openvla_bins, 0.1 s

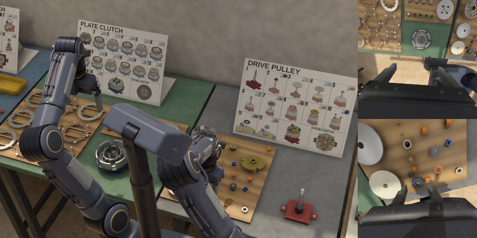R 95 238 1705, 6 71 70, 83 35 -43, 54. L -309 -48 1624, 6 72 69, 93 22 -30, 110. Base. Camera 1432, -6 -72 -70

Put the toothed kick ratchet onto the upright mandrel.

128 132 132 128 128 128 124 128 128 128 128 128 128 255 128 128 128
